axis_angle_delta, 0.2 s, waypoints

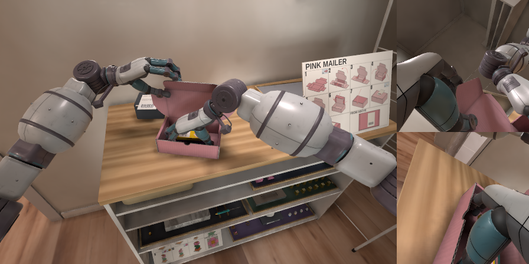R 716 70 18, 10 1 -99, 9 100 2, 119, tips 21 -18 149, 30 134 151, 5 135 152. L 800 138 212, 25 -82 -52, 15 57 -81, 52, tips 27 -23 153, 29 -96 155, 6 -94 154. Base. Head 4 41. Camera 225 5 513, 76 5 -65, 7 -100 0

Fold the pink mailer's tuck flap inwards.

right position: 0.0 -0.2 -1.7; rotation: -0.93 0.38 0.05 3.8; thumb: 0.1 0.2 0.1; index: 0.0 0.0 0.0; middle: 0.1 -0.4 0.3
left position: -0.2 -0.2 -1.1; rotation: 0.36 -0.82 -0.43 10.3; gripper: 5.1; thumb: -1.0 0.1 0.0; index: 0.2 0.4 -0.1
base: 0.0 0.0 0.0
head: 0.1 0.0
